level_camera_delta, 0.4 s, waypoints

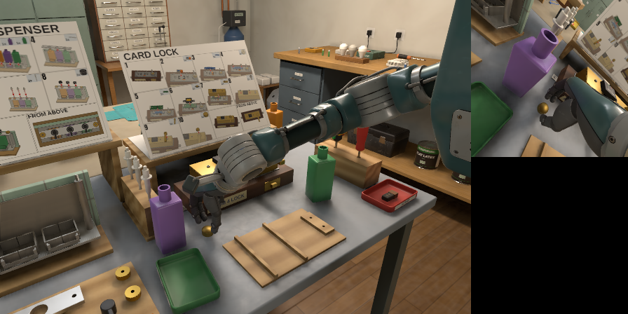R -70 456 603, 0 100 -1, -63 0 77, 35, tips 15 22 124, 23 72 125, 6 72 125, -10 40 66, -21 39 60. Camera 1288, -1 44 90, 100 1 0

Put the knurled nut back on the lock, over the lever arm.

R500516498500500500501t500500499i500500500m500500500r499500500l500500500
